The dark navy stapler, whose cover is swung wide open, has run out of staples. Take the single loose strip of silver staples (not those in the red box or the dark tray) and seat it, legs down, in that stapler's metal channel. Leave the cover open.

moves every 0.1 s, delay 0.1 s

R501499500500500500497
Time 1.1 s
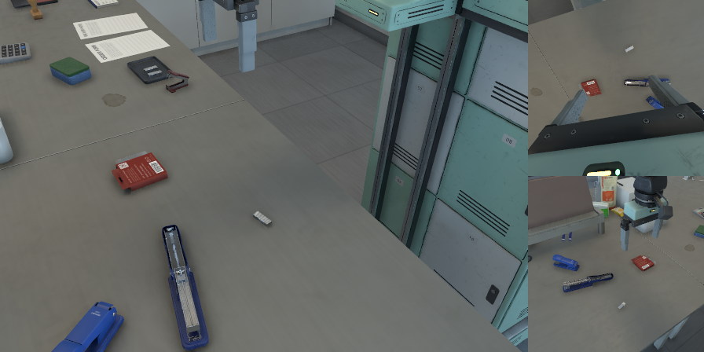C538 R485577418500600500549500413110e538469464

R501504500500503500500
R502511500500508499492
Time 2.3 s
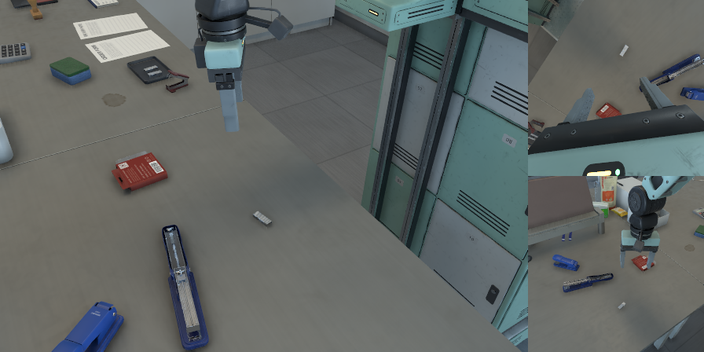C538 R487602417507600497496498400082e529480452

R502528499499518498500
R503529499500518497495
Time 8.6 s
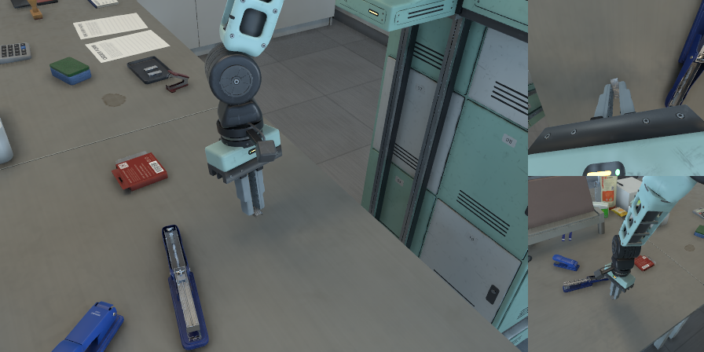C538 R493635396512598485422500438012e522504432

R476489451497516499500
R476496451497517499500
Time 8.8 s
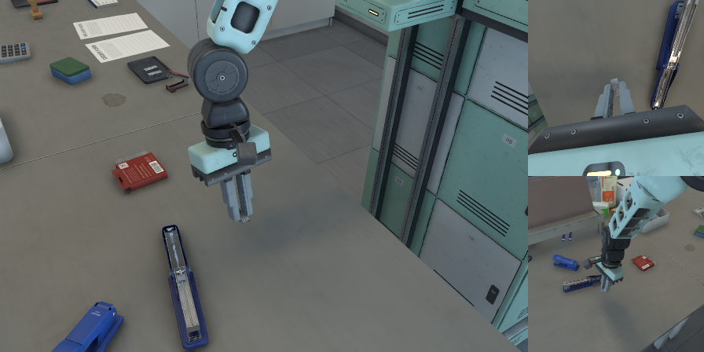C538 R488630387511598483416500446012e524506429

R476497453496518499500
R481499461496515499500
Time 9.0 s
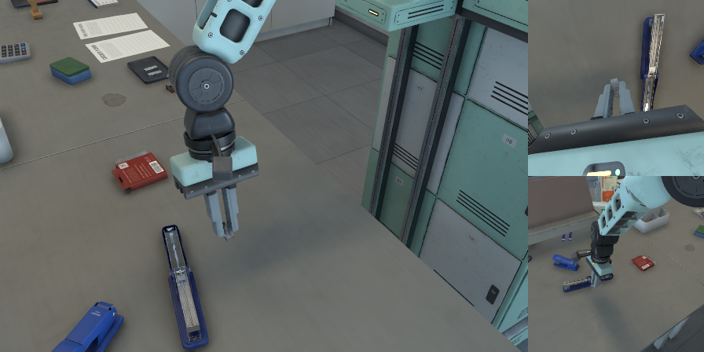C538 R483629377510598480410500456012e524511425

R486499472497511499500
R492499486
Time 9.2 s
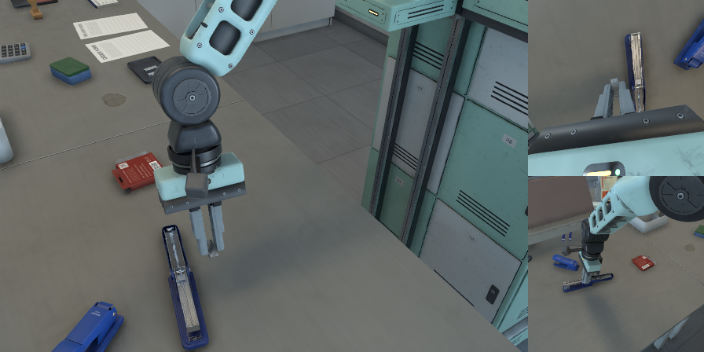C538 R479629370509597478407500464012e524517423

hold
R501499500
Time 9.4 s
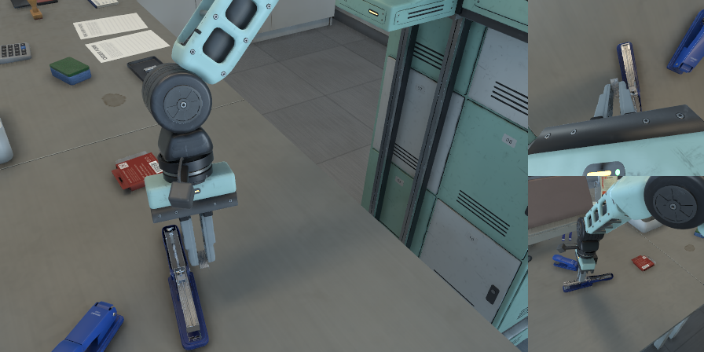C538 R476629364508597475404500471012e523520422

hold
hold
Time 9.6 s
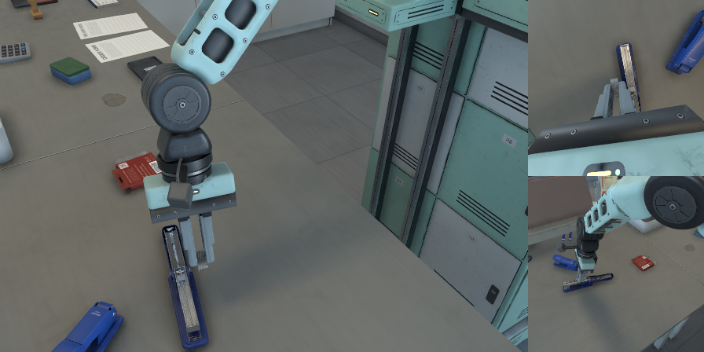C538 R476629364508597475404500471012e523519422

hold
hold
R495504494
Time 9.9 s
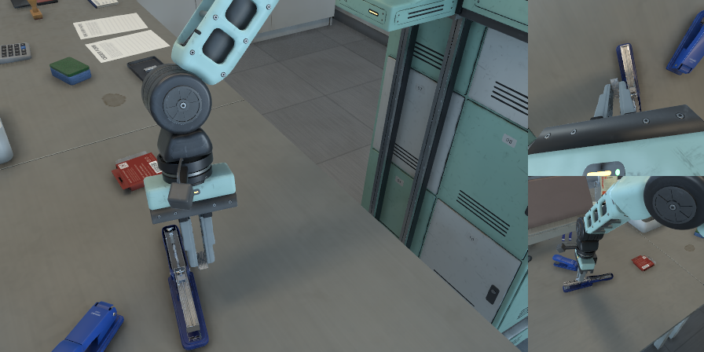C538 R476629364508597475404500471012e523520422

R490510488
R489514485
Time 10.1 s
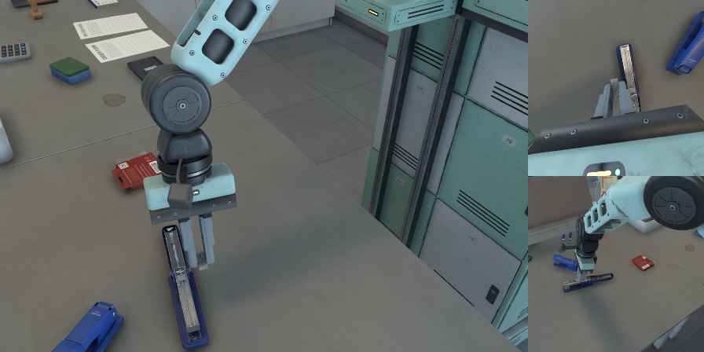C538 R476629364508597475404500471012e523521422

R490514486
R493514490
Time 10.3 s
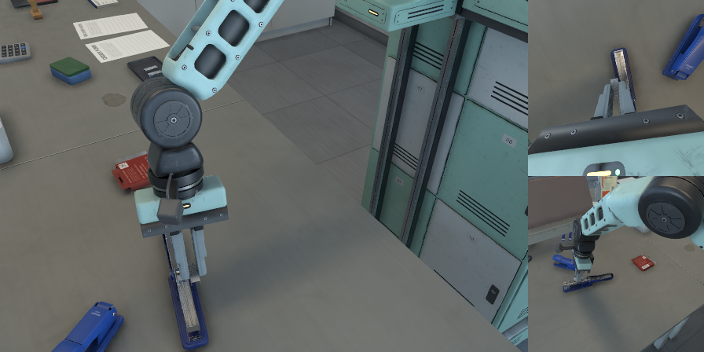C538 R473633360508597476404500471012e521527420

R495513494
hold
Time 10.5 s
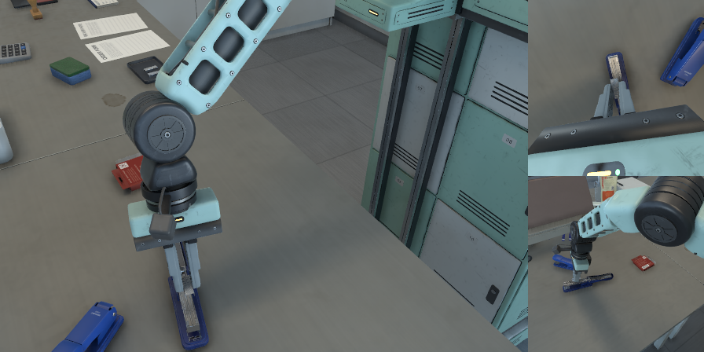C538 R471636358508597476404500471012e520532420

R500502499
hold
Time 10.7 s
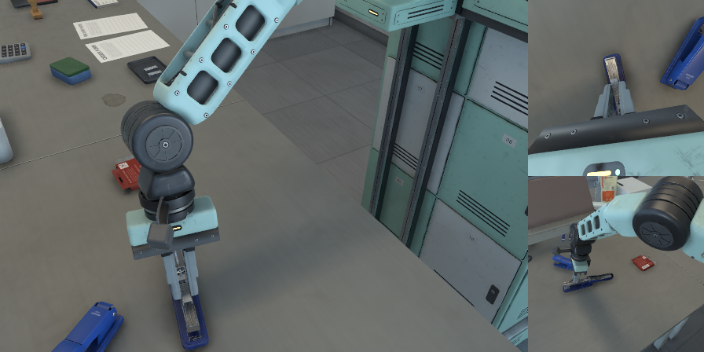C538 R471638357508597475404500471012e519534419

hold
hold
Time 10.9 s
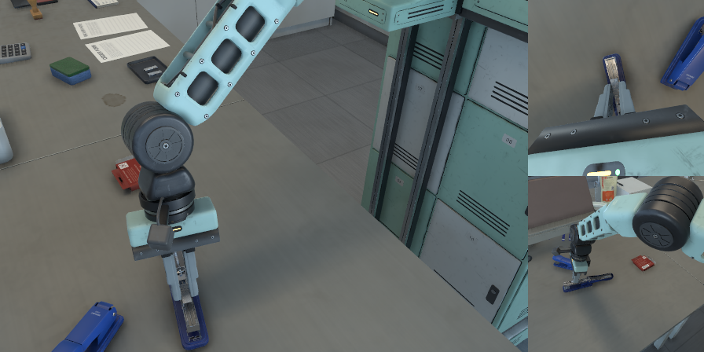C538 R471638357508597475404500471012e519535419

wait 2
R501501501
R501503501
R501504500
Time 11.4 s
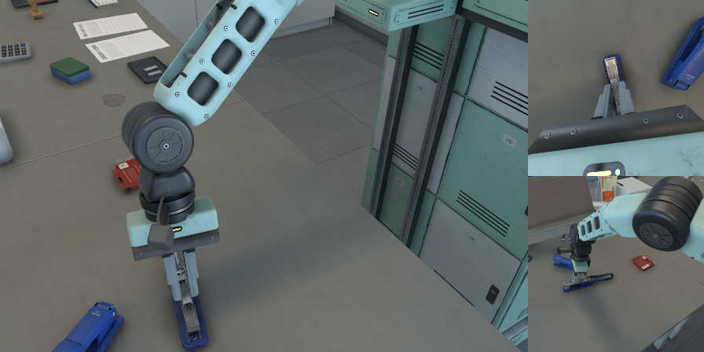C538 R471639357508597475404500471012e519535419

R501503500
R501502500
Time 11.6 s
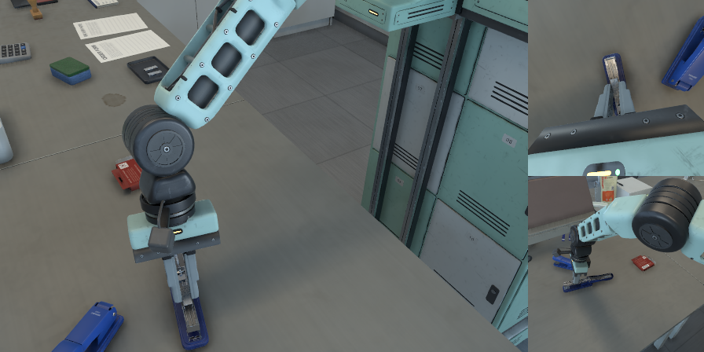C538 R471640357508597475404500471012e519535419

hold
hold
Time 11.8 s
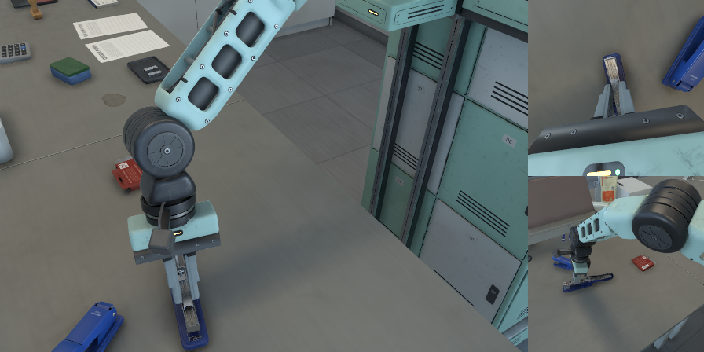C538 R471640357508597475404500471012e519536419

hold
hold
R501500501500500500512
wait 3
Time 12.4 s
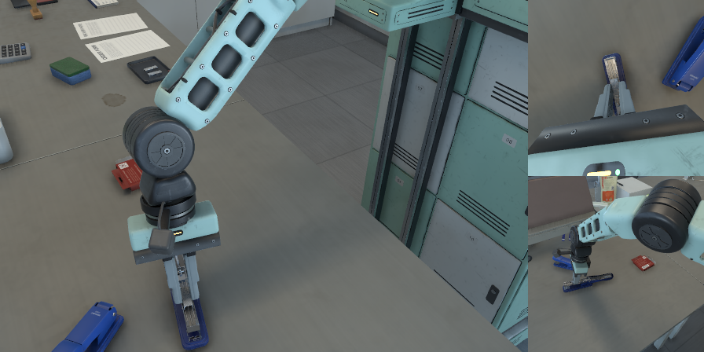C538 R471640357508597475404500471012e519536419

hold
hold
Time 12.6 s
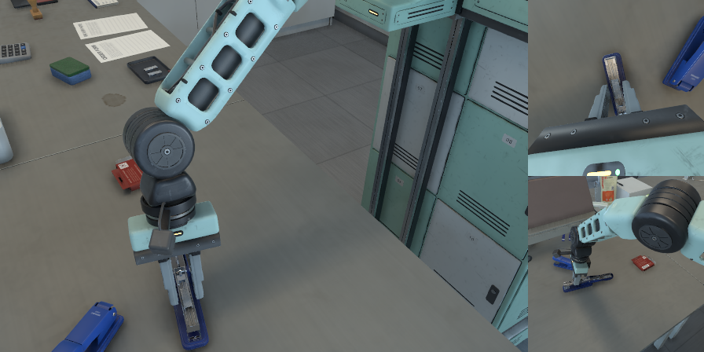C538 R471640357508597475404500471024e519536419

R500492500500500500505
R500481501
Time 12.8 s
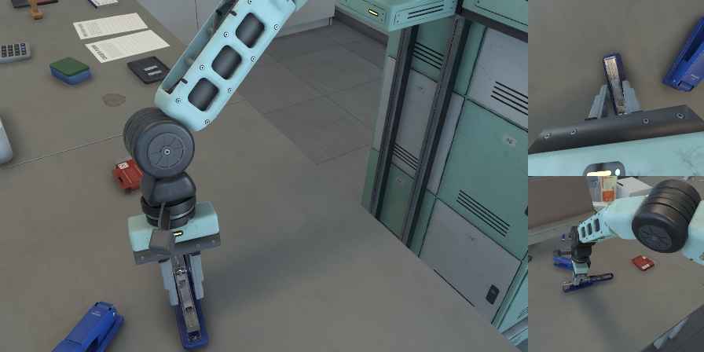C538 R471640357508597475404500471029e519536419

R500468501500500501523
R501457500
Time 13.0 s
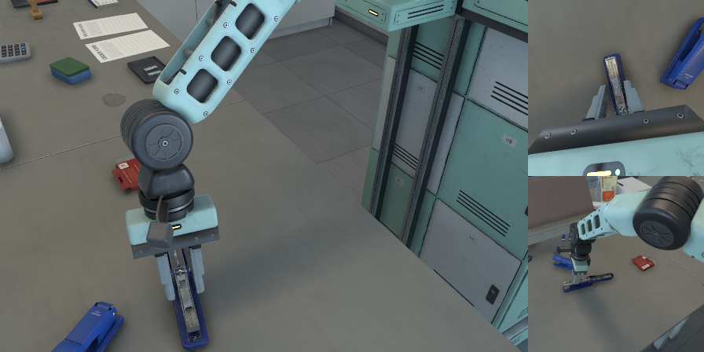C538 R471636357508597475404500471043e519534420

R501457499500500500512
R501464500
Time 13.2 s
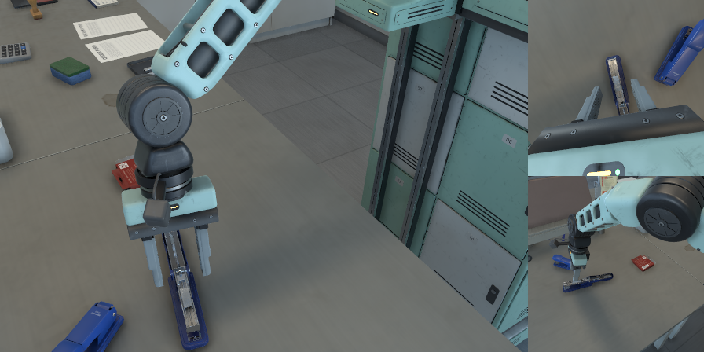C538 R471627357507597475404499471063e521528420

R501477500
R502488500
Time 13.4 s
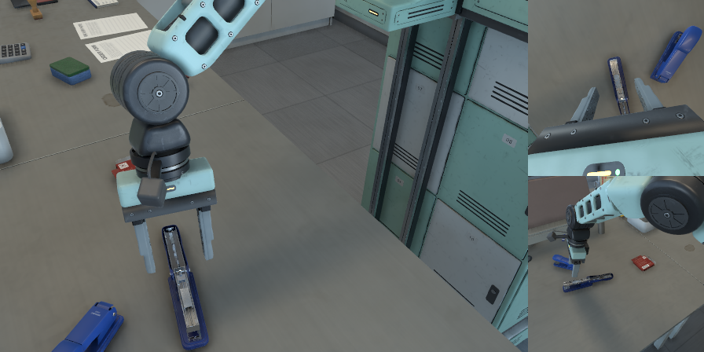C538 R471620357508597475404500471064e522523421

hold
hold
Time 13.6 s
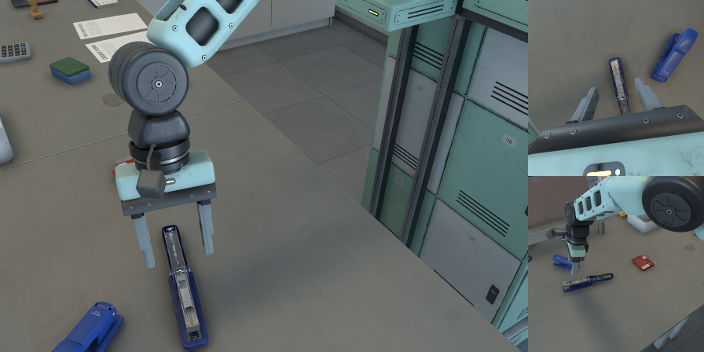C538 R471619357508597475404500471064e522521422

hold
hold
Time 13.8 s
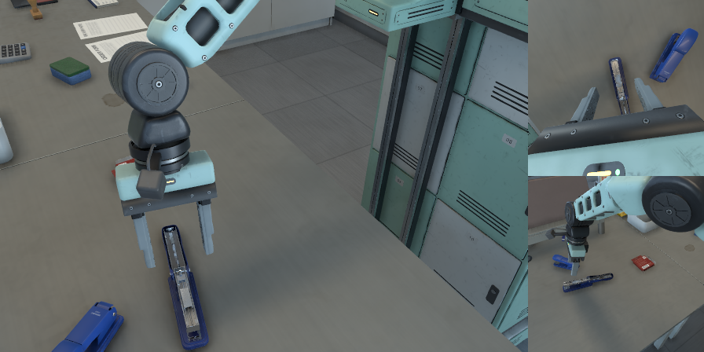C538 R471619357508597475404500471064e522521422

hold
hold
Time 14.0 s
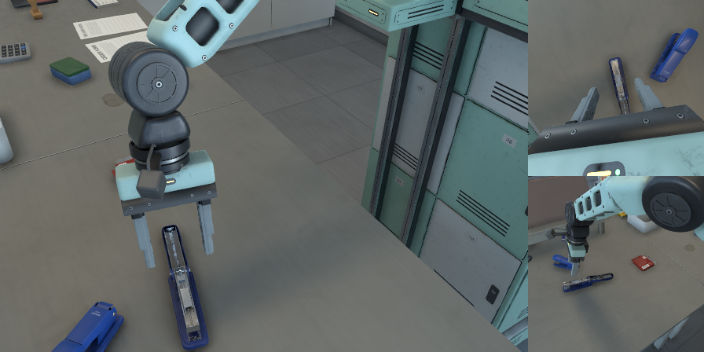C538 R471619357508597475404500471064e522521422

hold
hold
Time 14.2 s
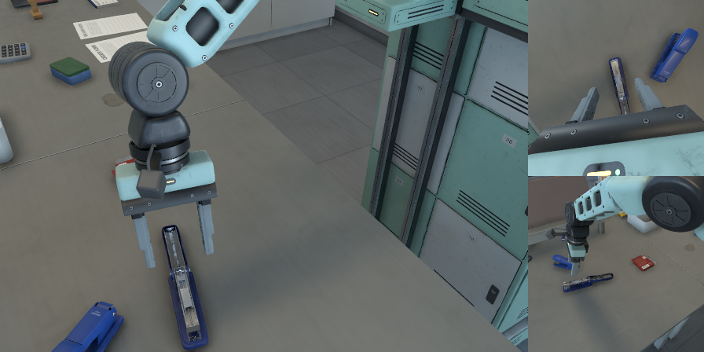C538 R471619357508597475404500471064e522521422

hold
hold
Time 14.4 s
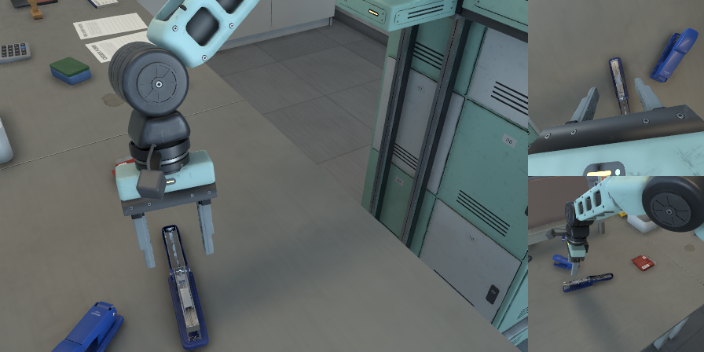C538 R471619357508597475404500471064e522521422

done
